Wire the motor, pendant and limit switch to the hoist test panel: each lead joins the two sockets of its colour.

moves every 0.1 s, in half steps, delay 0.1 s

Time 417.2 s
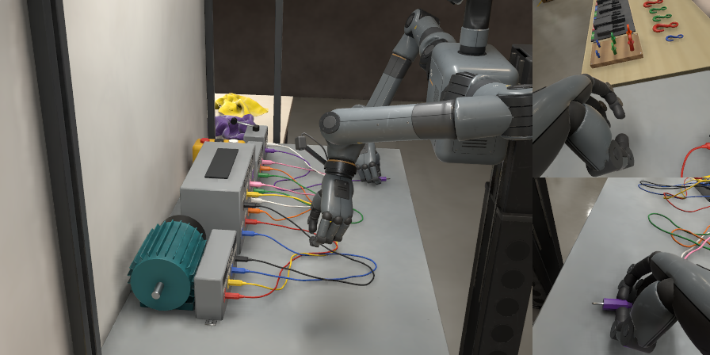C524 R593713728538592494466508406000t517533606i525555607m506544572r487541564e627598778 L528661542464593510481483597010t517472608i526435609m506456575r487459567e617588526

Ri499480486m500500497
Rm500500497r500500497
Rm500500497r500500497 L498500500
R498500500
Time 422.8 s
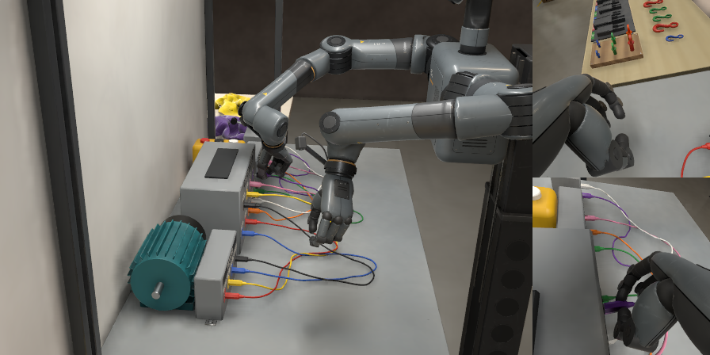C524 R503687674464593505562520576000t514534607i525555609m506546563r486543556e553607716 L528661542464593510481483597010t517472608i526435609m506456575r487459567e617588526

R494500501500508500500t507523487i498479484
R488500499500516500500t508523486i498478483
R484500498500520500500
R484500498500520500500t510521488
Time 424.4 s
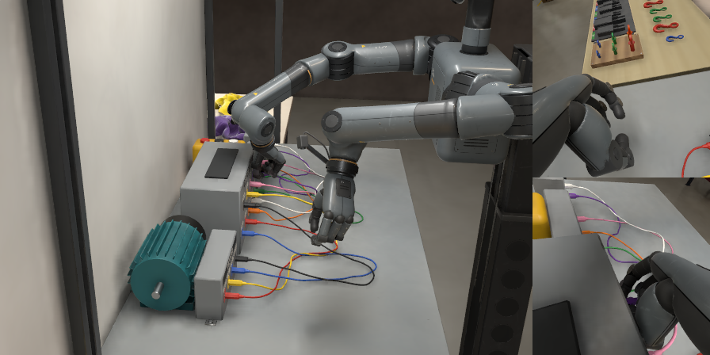C524 R498686675465593511574520565000t507542603i525555609m506546563r486543556e552610709 L528660542463593510482483597010t517472608i526435609m506456575r487459567e617588526

hold
R482502500
hold
hold
R490502499500490498500
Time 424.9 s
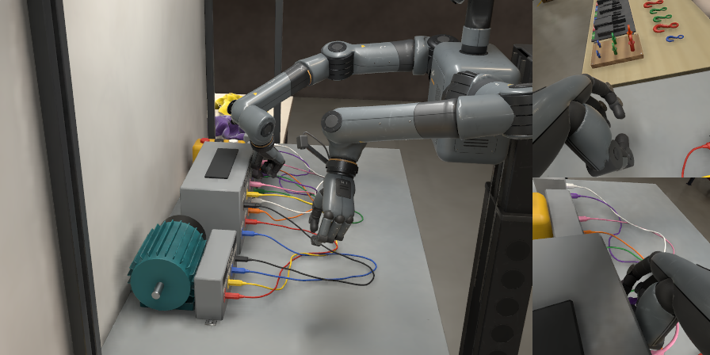C524 R498686675465593511573520565000t507542603i525555609m506546563r486543556e552610709 L528660542463593509482483597010t517472608i526435609m506456575r487459567e617588526

R496502500500482498500
R500502500500482498500
R504502500500484498500
hold
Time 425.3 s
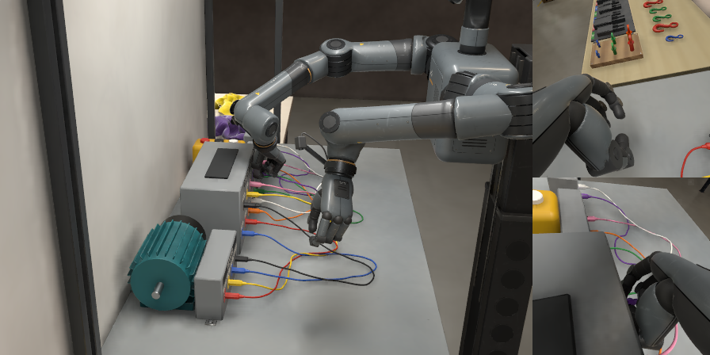C524 R499686675464593507566520572000t508541604i525554609m506546563r486543556e552609712 L528661542464593509481483597010t517472608i526435609m506456575r487459567e617588526

R502502498t513520489i498476481
R502502498
L498500500
hold
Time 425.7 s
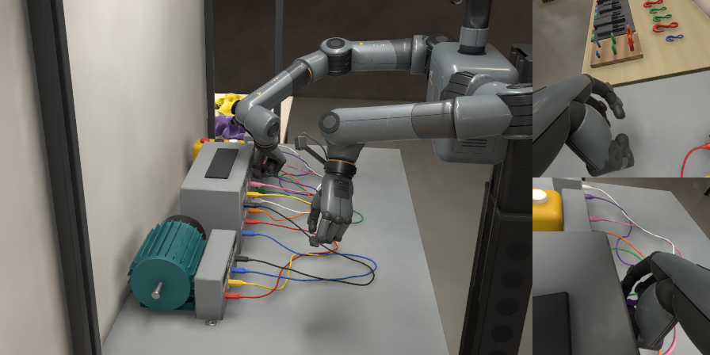C524 R499686675465593507565519574000t508539605i525554609m506546563r486543556e552608713 L527661542464593509481483597010t517472608i526435609m506456575r487459567e617588526

Rt510516492i498481487 L500500500
Rt504506498i500493496
Rt500499500i500501500
hold
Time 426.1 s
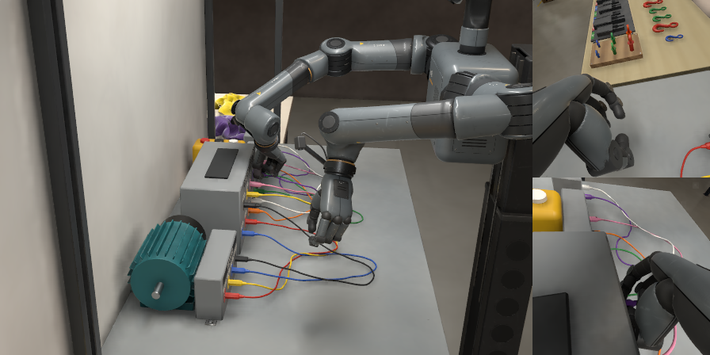C524 R499686675465593507565519574000t507538605i525554610m506546563r486543556e553608713 L527661542464593509481483597010t517472608i526435609m506456575r487459567e617588526

Rt500499499i500502499
Rt501498499i500502499
Rt502494501i501506499m500499502r500499502 L502500500
Rt506489503i501510499m500498506r500499505
Rt508491503m500498507r500498508
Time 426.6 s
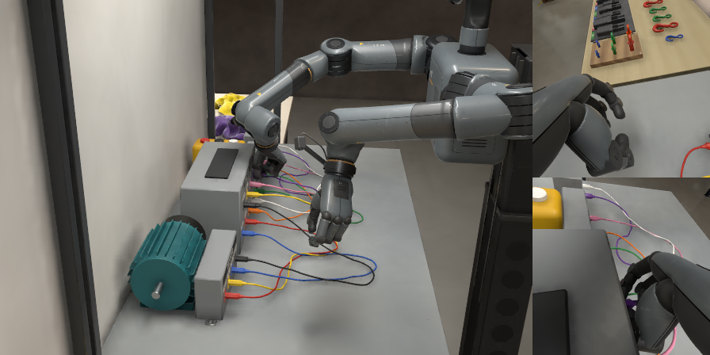C524 R499687675465593506564519574000t507535604i525558609m506545563r486542556e553608713 L528661542464593510481483597010t517472608i526435609m506456575r487459567e617588526

R500498500t507496502i500504500m500499507r500498507
Rt506499501m500500506r500499505
R498498502t506499501i500499500r500500503
R502496502t506499501i500499500m500500503 L498500500
